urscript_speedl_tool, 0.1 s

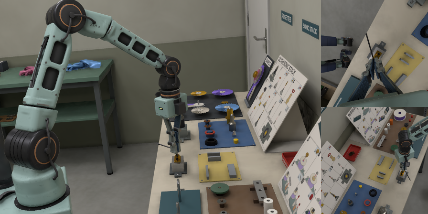R -6 561 1255, 0 100 -1, 73 1 69, 3. Base. Camera 646, -3 31 95, 100 10 0

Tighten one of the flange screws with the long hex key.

speedl(in_tool([0.001, -0.008, 0.001, 0.03, 0.00, -2.19]), a=5)
rq_move(255)
set_base([0.000, 0.000, 0.00])
